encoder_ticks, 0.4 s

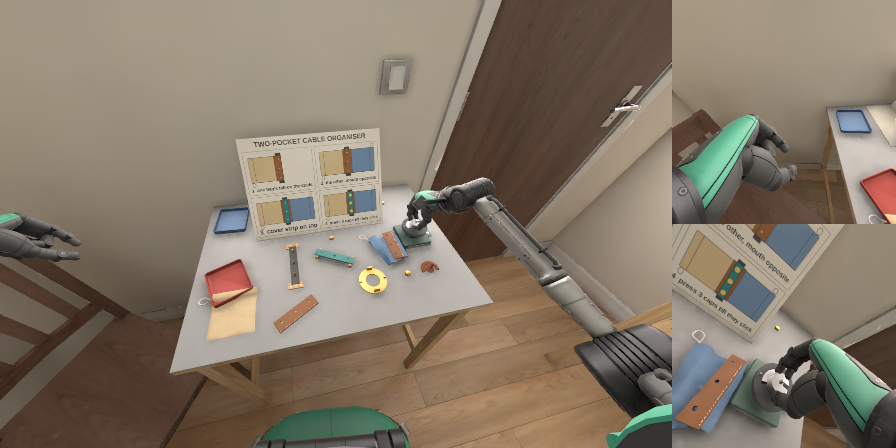R joints 34 40 -24 90 38 -62 12, 600 -282 70, 5 1 -100, 99 14 5, 23, tips 14 26 124, 25 64 125, 6 64 124, -10 43 56, -22 42 51. L joints -19 51 45 114 65 -67 33, 437 486 200, 25 -38 -89, -86 -50 -3, 11, tips 15 -28 125, 15 -65 126, 7 -44 74, -10 -40 66, -21 -39 59. Torso joints 250. Base. Camera 135 -5 544, 70 -5 -71, -6 -100 1
2437,2499,1777,3075,2485,1342,2182,23,14,26,124,25,64,125,6,64,124,-10,43,56,-22,42,51,1832,2624,2556,3343,2789,1283,2424,11,15,-28,125,15,-65,126,7,-44,74,-10,-40,66,-21,-39,59,250,0,0,2048

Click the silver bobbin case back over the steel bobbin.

2431,2499,1776,3074,2482,1349,2182,8,15,37,120,24,59,124,6,59,122,-10,43,56,-21,41,51,1834,2627,2554,3342,2789,1283,2426,11,15,-28,125,15,-65,126,6,-44,74,-10,-40,66,-21,-39,59,249,0,0,2048
